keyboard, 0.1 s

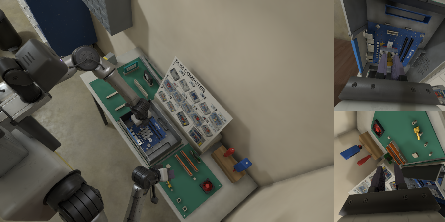R 94 1073 198, 66 72 20, -74 67 2, 24. L -45 1149 482, 2 100 -6, 80 2 60, 14. Base. Camera 1254, 7 90 44, 100 -8 0

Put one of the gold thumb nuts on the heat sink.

L> f6 w1 x14
